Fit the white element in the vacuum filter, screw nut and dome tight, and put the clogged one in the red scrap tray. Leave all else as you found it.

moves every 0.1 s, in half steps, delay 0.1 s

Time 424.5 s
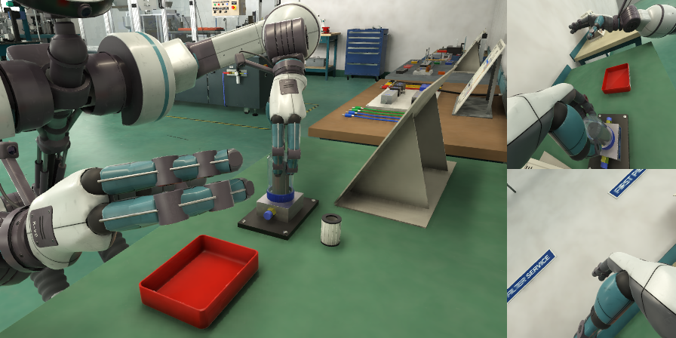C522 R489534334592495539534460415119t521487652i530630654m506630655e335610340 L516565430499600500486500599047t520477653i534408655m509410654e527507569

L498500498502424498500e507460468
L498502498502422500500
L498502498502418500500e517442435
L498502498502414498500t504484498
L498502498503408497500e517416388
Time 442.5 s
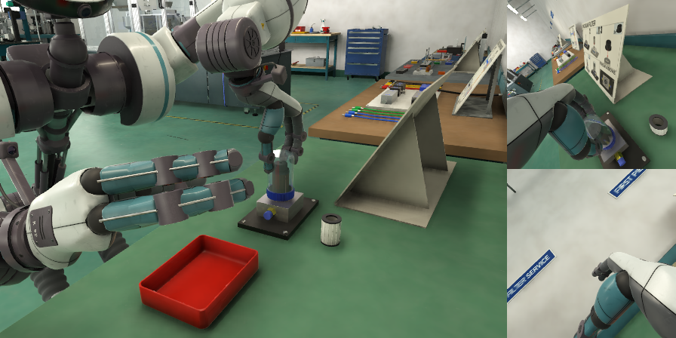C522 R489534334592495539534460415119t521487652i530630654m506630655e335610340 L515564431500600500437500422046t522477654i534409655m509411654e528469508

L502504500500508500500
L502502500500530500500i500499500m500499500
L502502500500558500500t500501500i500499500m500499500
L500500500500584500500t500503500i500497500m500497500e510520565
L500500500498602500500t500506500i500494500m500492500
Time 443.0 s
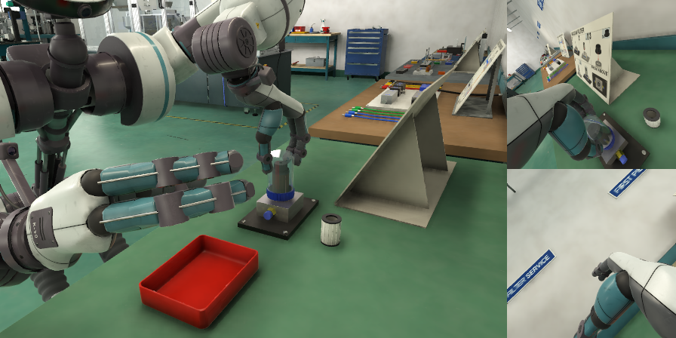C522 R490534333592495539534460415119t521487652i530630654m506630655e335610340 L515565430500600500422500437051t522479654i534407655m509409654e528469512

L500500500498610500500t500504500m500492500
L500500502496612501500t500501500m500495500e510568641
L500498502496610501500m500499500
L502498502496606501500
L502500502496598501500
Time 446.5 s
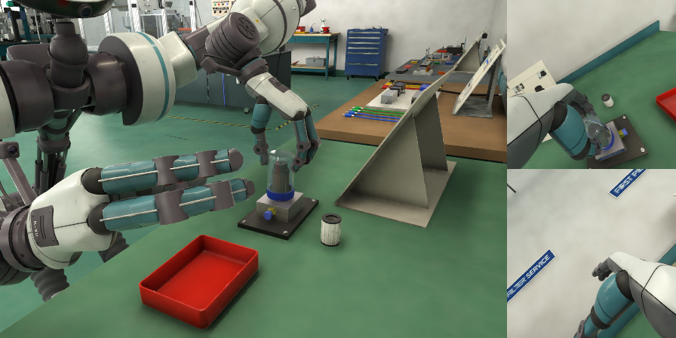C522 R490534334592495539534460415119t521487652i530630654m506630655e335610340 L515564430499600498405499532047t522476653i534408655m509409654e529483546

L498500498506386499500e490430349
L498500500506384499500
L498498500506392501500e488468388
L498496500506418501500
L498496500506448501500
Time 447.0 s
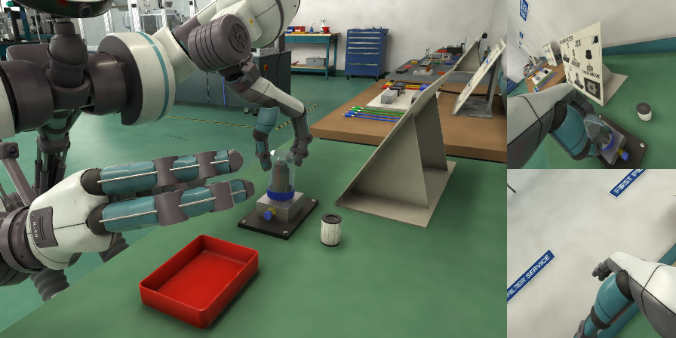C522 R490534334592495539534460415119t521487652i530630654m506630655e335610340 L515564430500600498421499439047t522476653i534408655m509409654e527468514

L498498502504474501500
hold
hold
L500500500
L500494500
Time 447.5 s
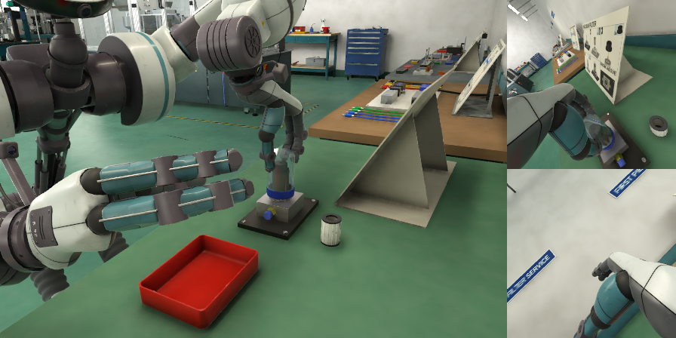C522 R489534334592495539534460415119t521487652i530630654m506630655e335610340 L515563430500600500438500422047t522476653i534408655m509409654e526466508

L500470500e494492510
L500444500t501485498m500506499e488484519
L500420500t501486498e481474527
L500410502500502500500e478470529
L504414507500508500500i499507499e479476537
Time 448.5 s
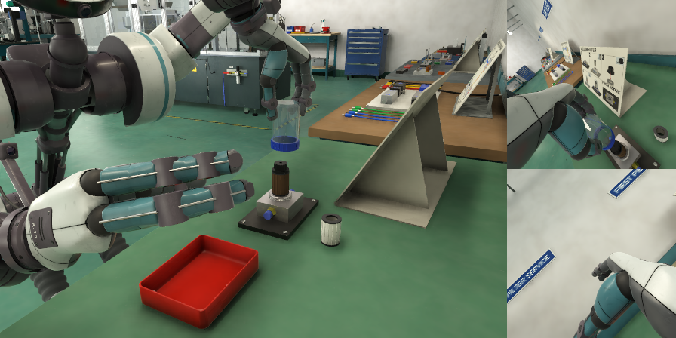C522 R490534333592495539534460415119t521487652i530630654m506630655e335610340 L518539436500600500423500437047t522476653i534408655m509409655e520460526

L528502551500556498500e491538619
L528504551500556500500e496560624
L526502552498556500500
L526504554498556500500
L528504551498556498500
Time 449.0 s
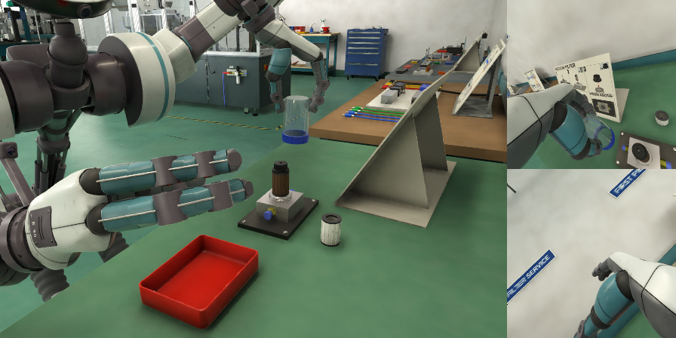C522 R489534334592495539534460415119t521487652i530630654m506630655e335610340 L524540448500600501403500477047t522476653i534408655m509409655e519473556

L528504551498556498500
L528502551500554500500
L528502551500554500500
L527504547500556500500
L524508546498556500500
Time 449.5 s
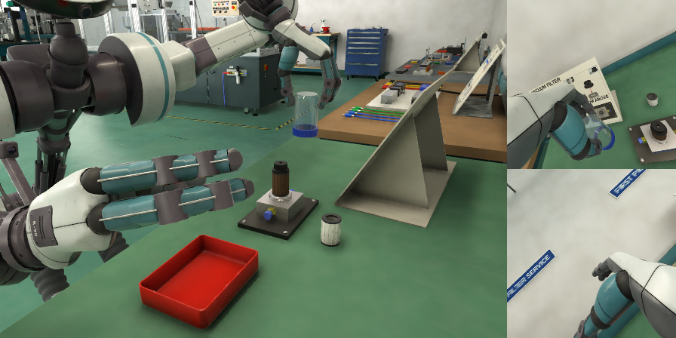C522 R489534334592495539534460415119t521487652i530630654m506630655e335610340 L532540462500600500405500530047t522476653i534408655m509409655e517508584

L521512542500556500500
L521520538500552500500
L520538537500544500500
L518558535500532500500e469612517
L514584526500518500500
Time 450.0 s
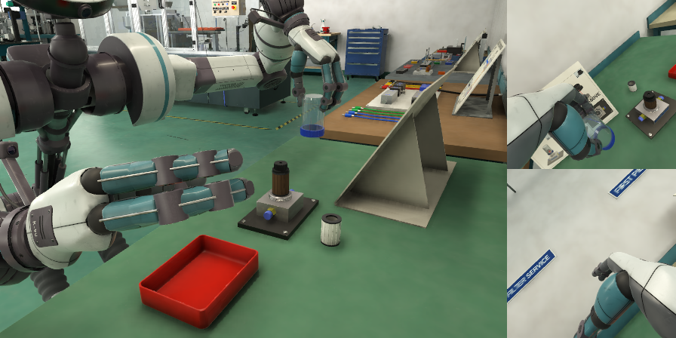C522 R489534334592495539534460415119t521487652i530630654m506630655e335610340 L537545473500600500429500570047t522476653i534408655m509409655e512544593

L507602515
L501606506
L500594500
L498566500
L500540500
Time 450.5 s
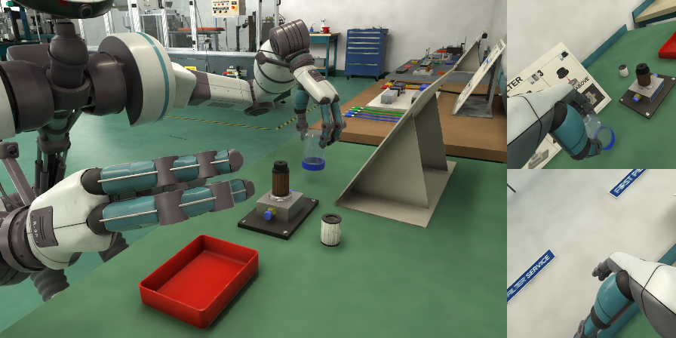C522 R490534334592495539534460415119t521487652i530630654m506630655e335610340 L539569477500600500434500576047t522476653i534408655m509409655e502568597

L500522500
L500518500
hold
hold
Lt500487498
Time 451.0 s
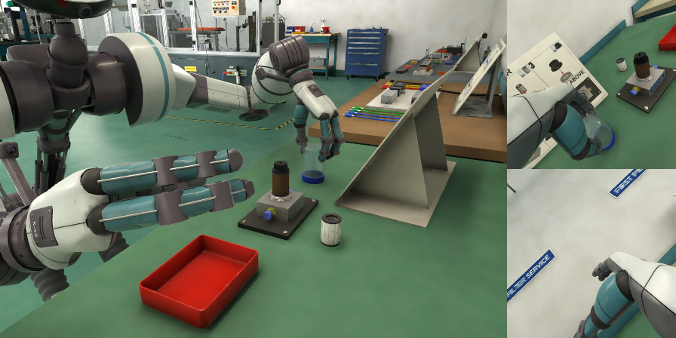C522 R489534334592495539534460415119t521487652i530630654m506630655e335610340 L539576477500600500434500575047t522476653i534408655m509409655e499572597

L500502498t500494499i500503499m500502499
Lt501500500i500499500m500500501
Lt501500500m500499500
Lt500501500
Li500499500m500499500
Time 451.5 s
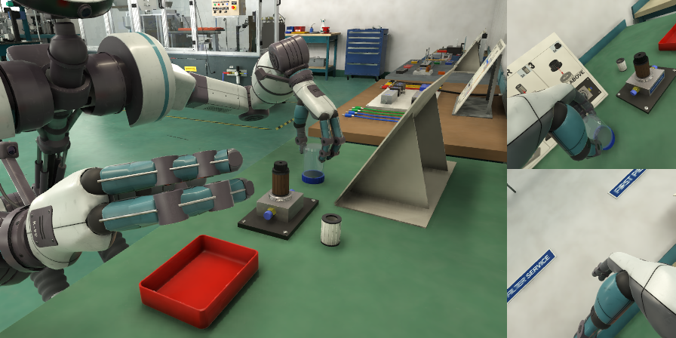C522 R489534334592495539534460415119t521487652i530630654m506630655e335610340 L539576477500600500434500575050t522478653i534407655m509408655e499572597

Lt500501500i500498500m500498500
Lt500505500i500495500m500494500
L500496500t500509500i500492500m500492500
L500474500t500509500i500491500m500491500
L500446500
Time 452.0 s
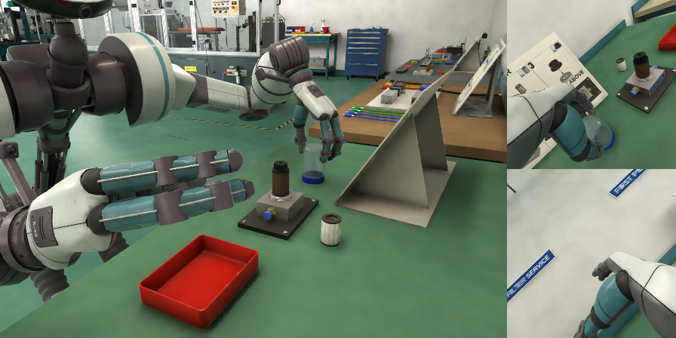C522 R489534334592495539534460415119t521487652i530630654m506630655e335610340 L539576477500600500434500575061t521483653i534402655m509402655e499572597

L500418500
L497402497t500495500i500502500m500503500
L489408480500510500500t500491500i500506500m500507500
L478426456500520500500t500489500i500509500m500509500
L464458428500534502500t500490500i500510500m500510500
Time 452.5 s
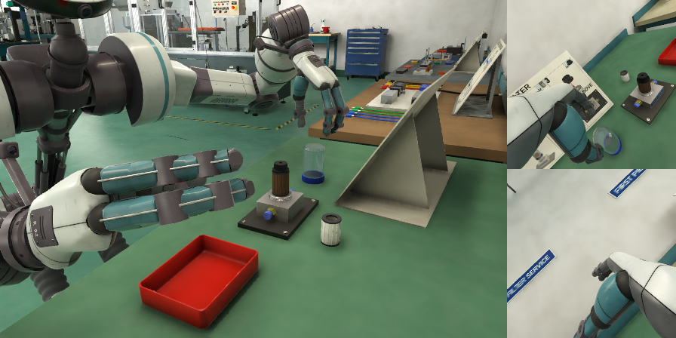C522 R490534334592495539534460415119t521487652i530630654m506630655e335610340 L538557475500600500436501577064t521484653i534399655m509400655e507558595

L454482410500544502500t500497500i500505500m500505500
L450498400500550500500t500498500i500506500m500505500
L447500399498550500500t500501500i499501500m500501500
L447500399497550503500t500496499i499503499m500503499e527362447
L450500400497550503500t500499500i500502500m500501500e528372432
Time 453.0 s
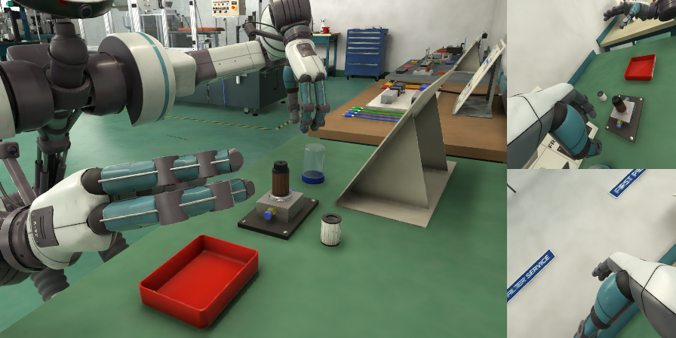C522 R490534334592495539534460415119t521487652i530630654m506630655e335610340 L527551453501600502468499595046t521476653i534409655m509410655e516523588

L453506404497550503500t500499500i500501500e530392422
L457510415497548503500t500495500i500503500m500503500
L471522441497532503500t500499500i500501500m500501500
L485528468i500499500m500499500
L494524491i500499500
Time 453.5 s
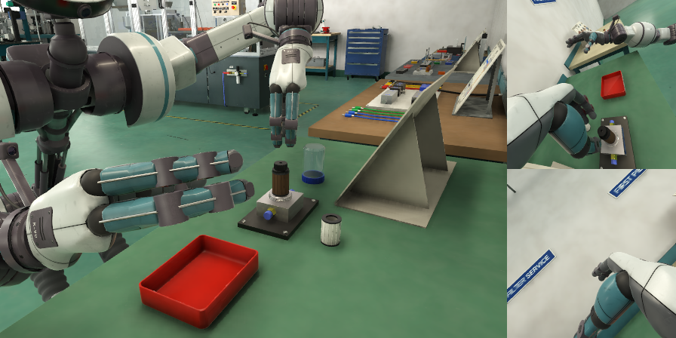C522 R489534333592495539534460415119t521487652i530630654m506630655e335610340 L516552431501600502508498600039t522471653i533412655m509413655e523496570

L498512498
L500504500
hold
hold
hold
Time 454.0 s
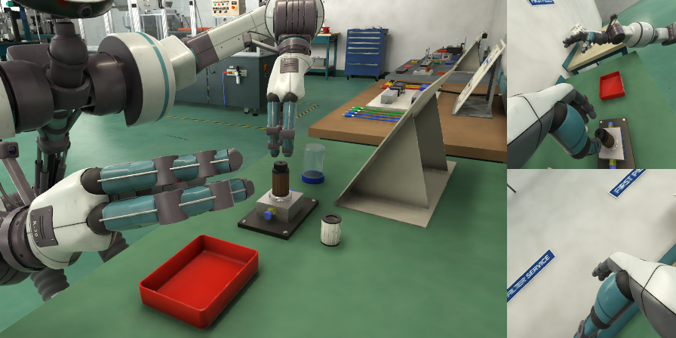C522 R489534334592495539534460415119t521487652i530630654m506630655e335610340 L515556430500600500508500600042t521473653i533411655m509411655e524496569

L500506500500514500500t500498500i500502500m500502500
L500512500500532500500t500497500i500501500
L502518500500550500500t501492499i500503500m500504499
L502522500498560500500t500499500i500501500m500501500
L502524498498566500500t500502500
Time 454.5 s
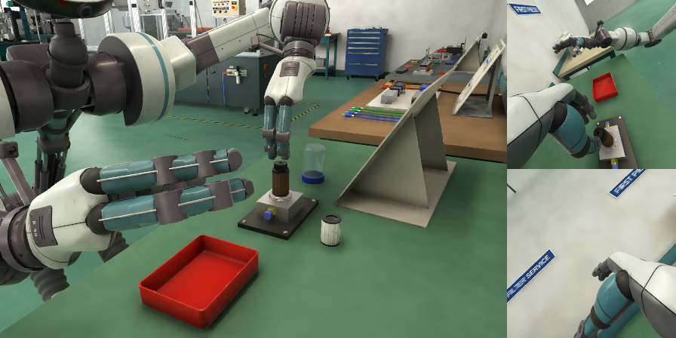C522 R489534334592495539534460415119t521487652i530630654m506630655e335610340 L515558430500600500528500596036t522469653i533413655m509413654e526498567

L500524500500568502500
L500522498500566502500
L500522498500564502500
L502518500500552500500
L500514500502536500500t500499500i500501500m500502500
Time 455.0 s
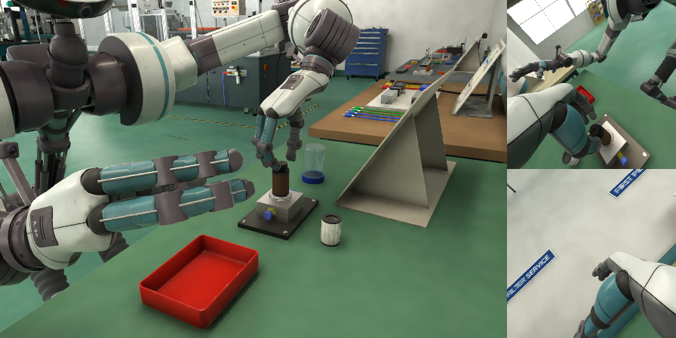C522 R490534334592495539534460415119t521487652i530630654m506630655e335610340 L515563430500600499576501565037t522471653i533413655m509413655e532500555

L500506500502518500500t500496500i500505500m500505500
Lt500492500i500508500m500508500
Lt500490500i500510500m500510500
Lt500490500i500505500m500505500
Lt500497500i500505500m500505500
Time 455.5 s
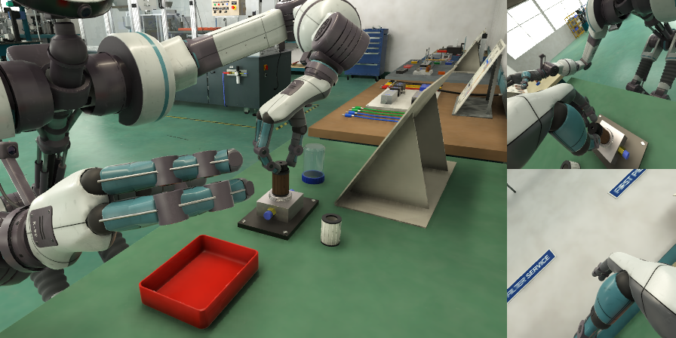C522 R489534334592495539534460415119t521487652i530630654m506630655e335610340 L515565430500600500586500551022t522464653i534421655m509422655e534499550

Lt500496498i500503499m500504498
Lt501482494i498510497m500510495
Lt503470488i497515494m499515492
Lt503469488i498515494m499516492
L500500500500492500500t503467487i498516494m499518492
L498500500500478500500t503471489i497515495m500516493
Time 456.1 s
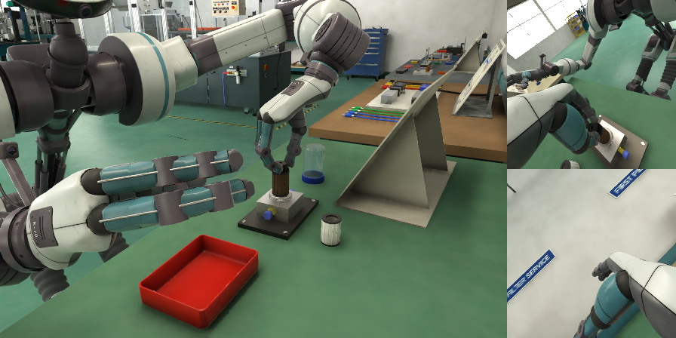C522 R490534334592495539534460415119t521487652i530630654m506630655e335610340 L516565430500600500586500552015t522460652i534425654m508424654e534499550

L498500500502450500500i497514495
L498500500502424500500t503477493i497511497m500512495
L498500502502416500500t504475492i497512496m500513494
L498500500500420500500t504474491i497513496m500514494e472504557
L498500500500426500500
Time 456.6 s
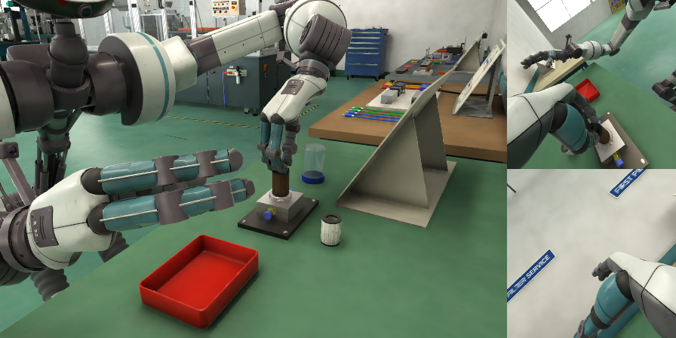C522 R489534334592495539534460415119t521487652i530630654m506630655e335610340 L516565430500600500553500585015t521460653i534425655m508424655e529500561

L498502500500428500500t504477492i498511496m500513494
L496502501500430500500t504478493m499512495
L496502499502430500500t504479493i498510496m499511495
L498502498502432500500e489464494
L498502498502432500500t505480494
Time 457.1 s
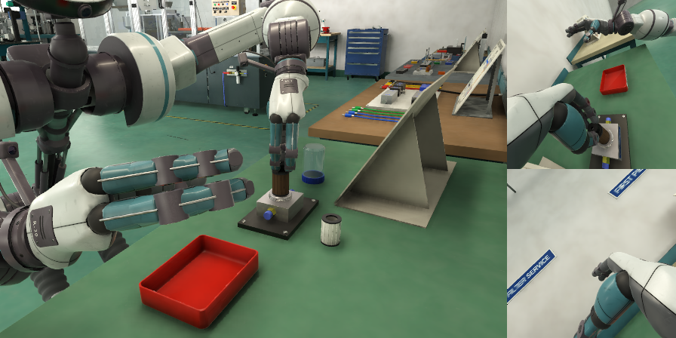C522 R490534334592495539534460415119t521487652i530630654m506630655e335610340 L516565430499600500492500600015t520461653i534426654m508425655e523496569

L498502500502430498500t505478493m500511495e503470475
L498502498502430498500t505476492i497510497m500512495e516486462
L498504498502422500500e532500442
L498504498502412500500e539488418
L498504498502404500500t505476492i498512496m500513494e531456389
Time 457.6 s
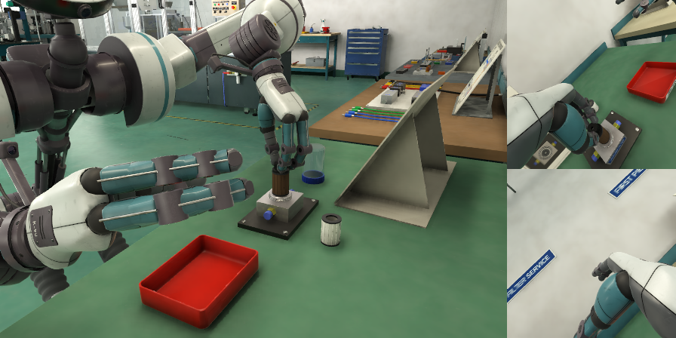C522 R489534334592495539534460415119t521487652i530630654m506630655e335610340 L515565430500600499435500576015t520461653i534425654m508425655e526492562

L498504498502400500500
L498504498504396501500
L500504498504390501500e495414346
L500504498504386501500
L500504498504384499500t504477492i497511496m500512495e488450361
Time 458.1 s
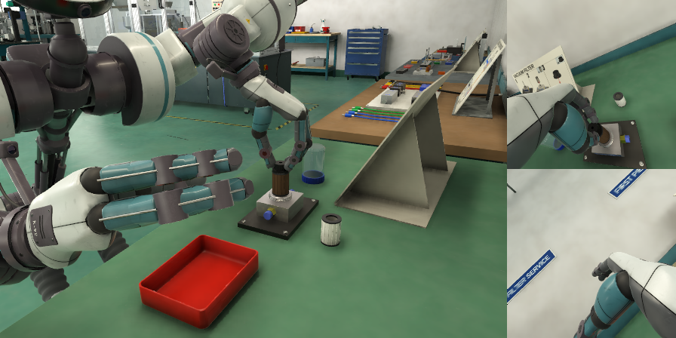C522 R489534334592495539534460415119t521487652i530630654m506630655e335610340 L515565431499600499400499497015t521461653i534425654m508425655e529475532

L500504498504388499500
L502504498504414501500e493486420
L502504500504444501500
L502504500502472502500
hold
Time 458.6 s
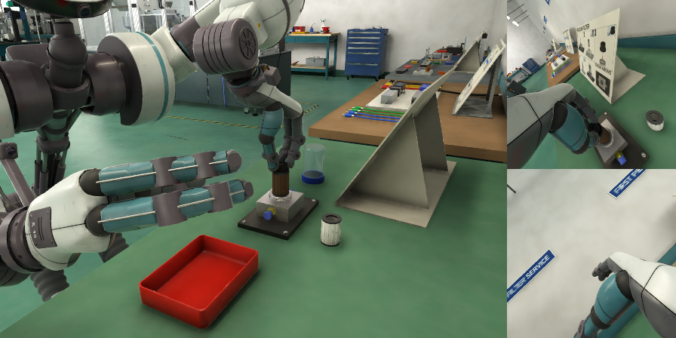C522 R489534334592495539534460415119t521487652i530630654m506630655e335610340 L515565430500600500434500425015t521461653i534426654m508425655e527467508

hold
L500500500
hold
hold
hold
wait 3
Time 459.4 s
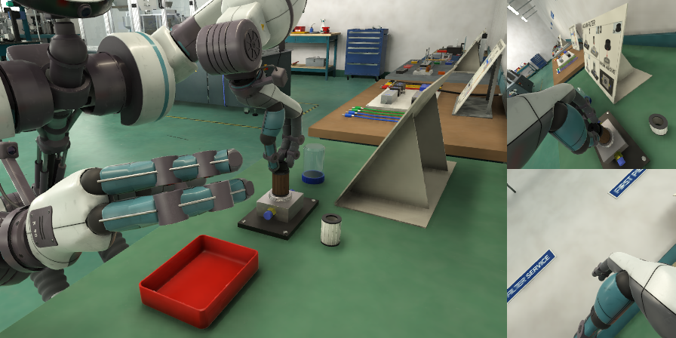C522 R489534334592495539534460415119t521487652i530630654m506630655e335610340 L515565430500600500438500422015t521461653i534425654m508425655e526467507

Lt505476492
Lt505478493
Lt502489497i499505498m500505497
L502504502500502500500t499500500i500501500m500499500
L502504502500504500500t499501500i500499500
L502504502500504500500
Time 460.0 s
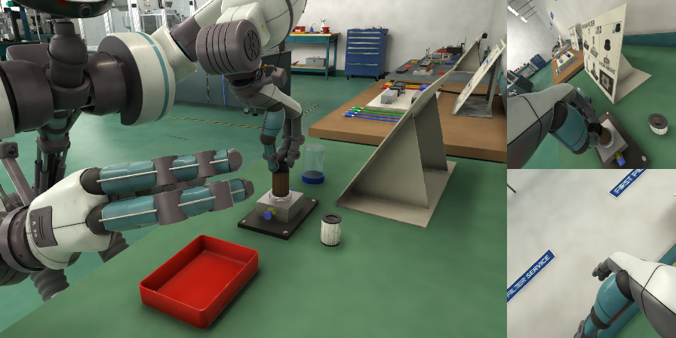C522 R489534334592495539534460415119t521487652i530630654m506630655e335610340 L515565430500600501437500423017t521463653i534425654m508425655e526467507

L500502502498520500500t500500499i500499500m500498500
L500502502498546500500t500501500i500498500m500497500
L500500502498574500500t500504500i500494500m500494500e509516559
L500500502498596498500t500507500i500492500m500492500
L502500500498608498500
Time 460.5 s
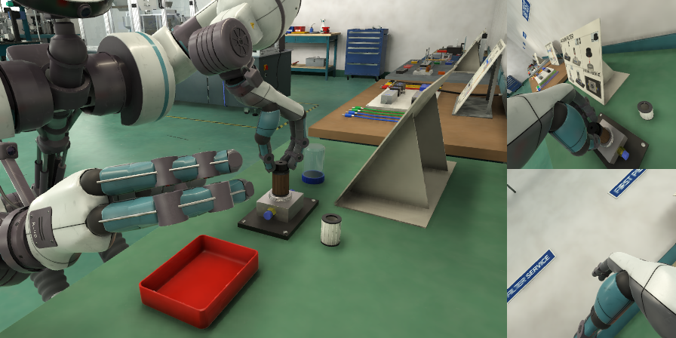C522 R489534334592495539534460415119t521487652i530630654m506630655e335610340 L515565430499600500413500452026t521467653i534420654m508420655e527468513

L502500500498612500500t501502500e512558632
L500498500498610500500m501499500
L500500502496606501500i499499500
L502498502494600501500
L502498500496592501500
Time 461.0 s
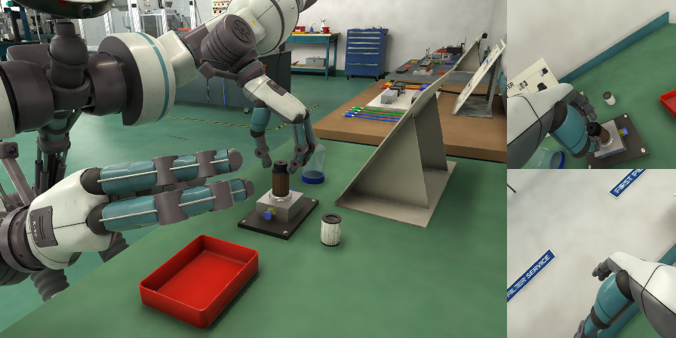C522 R489534334592495539534460415119t521487652i530630654m506630655e335610340 L515565430500600502410499543035t522470653i534415654m509415655e529482544

L502498500496588501500
L502498498496584501500
L502498500497580503500
L502498500497576503500
L502500500497574503500
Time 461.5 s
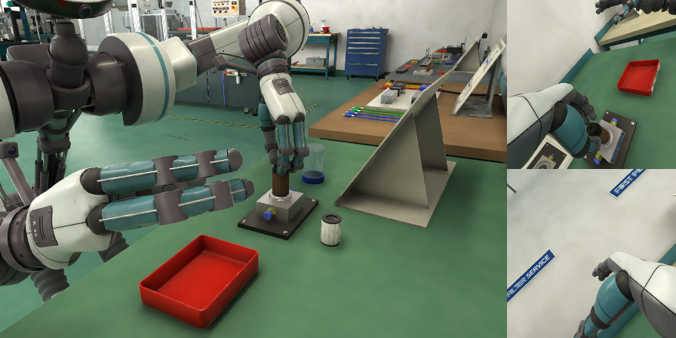C522 R489534334592495539534460415119t521487652i530630654m506630655e335610340 L515565430501600501463499593035t522470653i533415654m509415655e527501566

L504500499497572503500
L504500499498572502500
L502498498498574502500
L502500498498576502500e520508469
L502500498498576502500i500501500m500502500
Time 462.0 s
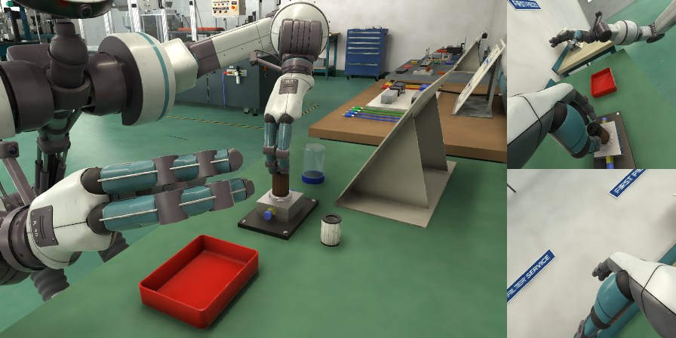C522 R490534334592495539534460415119t521487652i530630654m506630655e335610340 L515565430501600500527500596035t522470653i533415654m509415655e528506568

L502500500500582502500t500496500i500504500m500505500
L502500498500588502500t500493500i500507500m500505500
L501500496500578502500t500490500i500504500m500506500
L501500496500552502500t500497500i500505500m500506500
L500500500502518502500t500503500i500504500
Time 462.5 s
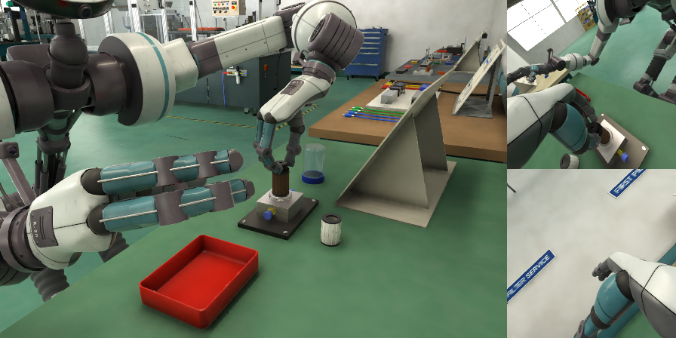C522 R490534334592495539534460415119t521487652i530630654m506630655e335610340 L516565430501600499579500561023t522464653i533420654m509421655e534505554

L498500500502488502500t500498499i500501500m500501499
L498500502502458500500t500492498i500502499m499502498
L500500502500430500500t501486496i499504498m499504497e477516562
L500498502500416500500i499505498m499505497
L498498502500416500500t502487497m500507498
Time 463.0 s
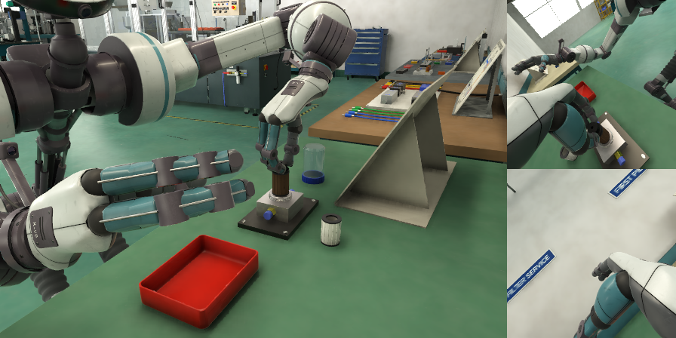C522 R490534334592495539534460415119t521487652i530630654m506630655e335610340 L516565430500600501567499574018t521463652i533424654m509423654e533505558

L496498501500422498500
L496498501498426498500m500508497
L498498500498426498500e484500528
L498498500500426500500
L496500501500426500500
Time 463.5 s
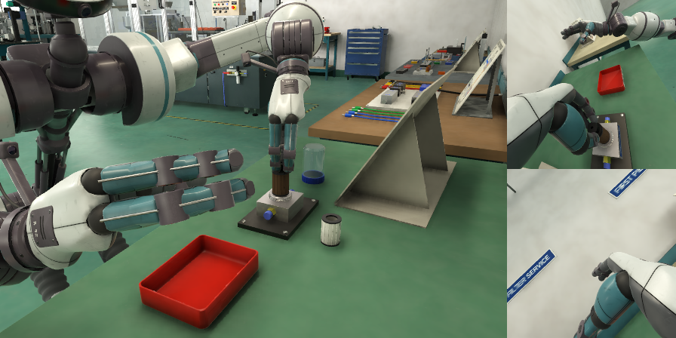C522 R490534334592495539534460415119t521487652i530630654m506630655e335610340 L516565430500600500504500600018t521462652i533424654m509423654e527505569

L496500499500426498500
L496500499502426498500e505460468
L498500498502424500500e512456450
L498500498502418500500e516446431
L498500498502412498500e517432410
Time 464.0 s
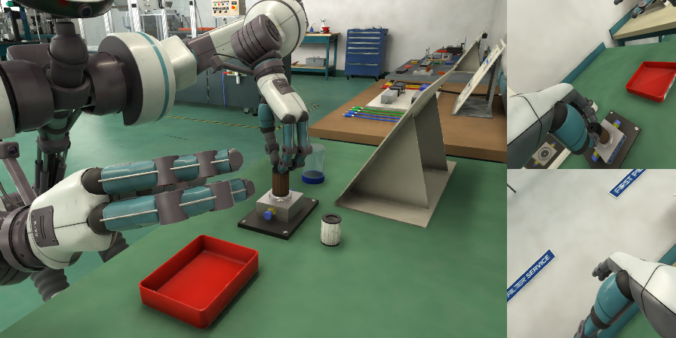C522 R490534334592495539534460415119t521487652i530630654m506630655e335610340 L516565430499600500442500582018t520462652i533424654m509423654e527498564

L498502498502408498500
L498502498504402499500
L498502498504398499500e499406355
L500502498504392499500
L500502498504388499500e491436355
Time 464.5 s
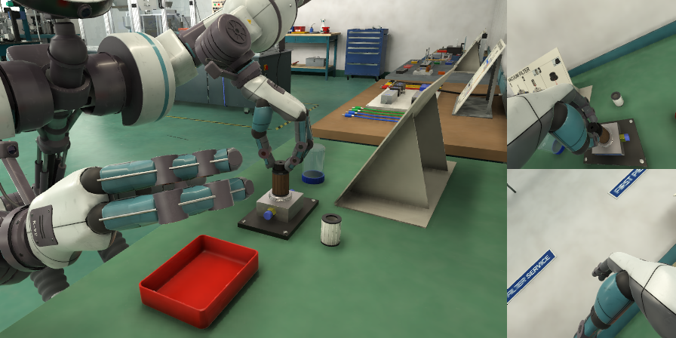C522 R489534334592495539534460415119t521487652i530630654m506630655e335610340 L515565431499600499401499513018t521462653i533424654m509423654e529478538

L500502498506386499500
L500502498506392499500t502491498i500503500m500505498e490470390
L500500500504416499500t500497500i500501500m500502500
L502500500504448501500t500501500i500500499m500499500
L502502502502476502500i500499500
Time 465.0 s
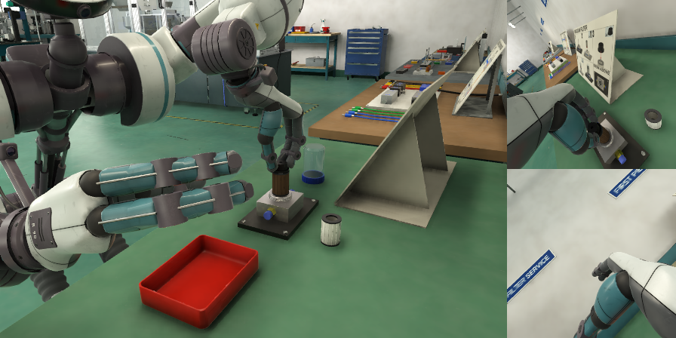C522 R489534333592495539534460415119t521487652i530630654m506630655e335610340 L515565430500600499432500426019t520463653i533424654m509423655e527468510

L500502502502500500500t501500500m500498500
L500500500500532500500t501500500i500498500m500498500e503506516
L500500500500560500500t501502500i500496500m500496500
L502500502498586500500t500505500i500495500m500494500e511522571
L500500502498602500500t500504500i500495501
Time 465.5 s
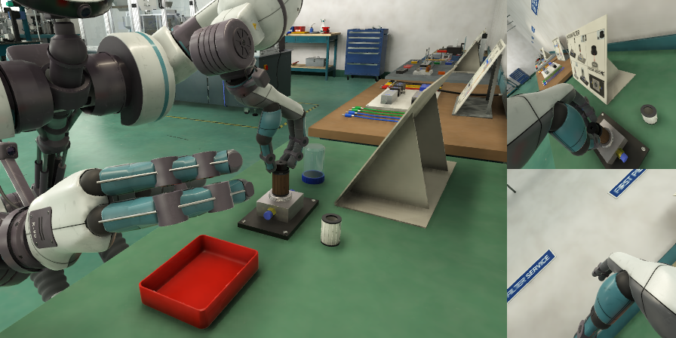C522 R489534334592495539534460415119t521487652i530630654m506630655e335610340 L515565430500600500418500443026t521466653i533420654m509419654e527468511

L500500502498610500500i500496501m500497500
L500500500498612500500e512568639
L500498500496608501500
L502500502496604501500
L502498502496598501500
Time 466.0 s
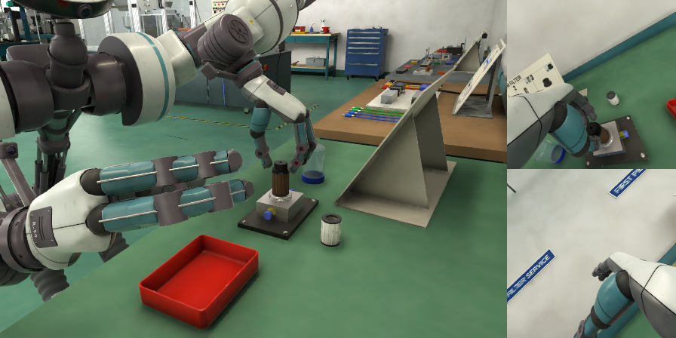C522 R489534334592495539534460415119t521487652i530630654m506630655e335610340 L515565430500600502403499525033t521469653i533415655m509415654e530481540

L500498500496592501500
L500498500496586501500
L502500500496580501500
L504500499497578503500
L502498500497576503500
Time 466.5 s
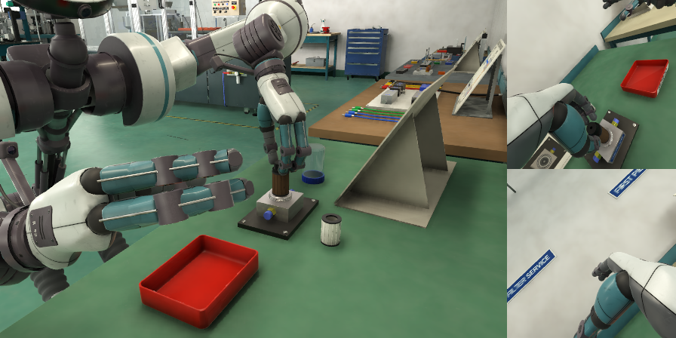C522 R489534334592495539534460415119t521487652i530630654m506630655e335610340 L515565430501600501456499590033t521469653i533415655m509415654e527500565

L502498498497574503500
L502498498497572503500
L502498498498574502500
L502500500498576502500
L502500498498576502500e523508462
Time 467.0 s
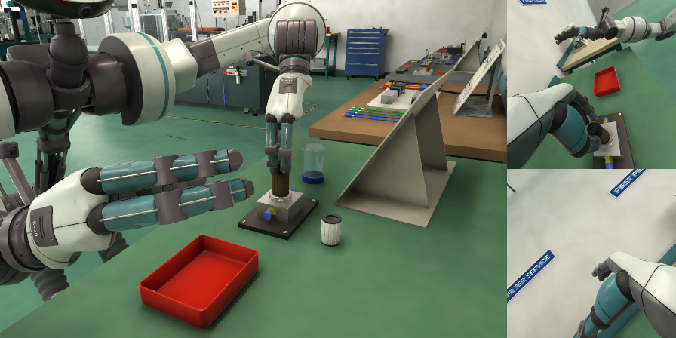C522 R490534334592495539534460415119t521487652i530630654m506630655e335610340 L515565430501600500520499598033t521469653i533415655m509415654e527506568

L502500498500578502500t501496500i500503500m500503500
L502500498500586502500t501495500i500505500m500505500
L502500498500586502500t500495500i500505500
L499500496501566504500t500496500i500505500m500505500
L500500498502540502500t500497500i500505500m500505500
